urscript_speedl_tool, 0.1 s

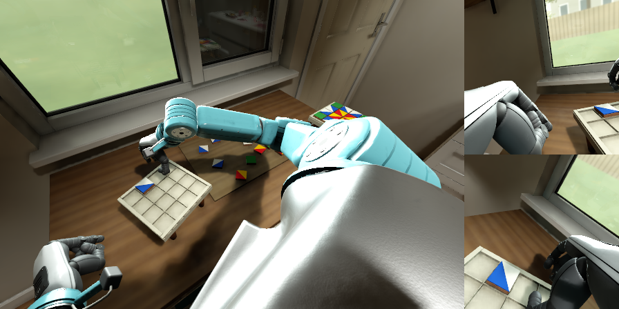R -227 421 344, -14 97 -19, -78 1 63, 27, tips 16 18 107, 16 76 108, 6 43 74. L -280 403 132, 1 77 64, 89 29 -36, 0, tips 21 -44 80, 18 -47 124, 6 -43 74. Base. Head -57 47. Camera 1339, 0 73 69, 100 0 0

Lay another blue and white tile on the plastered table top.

speedl(in_tool([-0.267, 0.058, -0.034, -0.03, -0.21, 0.44]), a=5) # right
rq_move(183) # right
set_thumb([0.000, 0.000, 0.000]) # right
set_index([0.000, 0.000, 0.000]) # right
set_middle([0.000, 0.000, 0.000]) # right
speedl(in_tool([0.000, 0.000, 0.000, 0.00, 0.00, 0.00]), a=5) # left
rq_move(255) # left
set_thumb([0.000, 0.000, 0.000]) # left
set_index([0.000, 0.000, 0.000]) # left
set_middle([0.000, 0.000, 0.000]) # left
set_base([0.000, 0.000, 0.00])
set_head([0.00, 0.00])
